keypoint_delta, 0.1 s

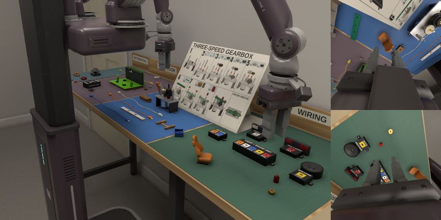R 277 322 686, 0 100 1, -94 0 -35, 29. L 0 310 1364, 1 100 -1, -47 0 -88, 35. Base. Camera 464, 0 36 93, 100 -1 0

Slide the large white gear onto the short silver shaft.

R497513457500501497500501497 L493501556507500499492499506 B500500500
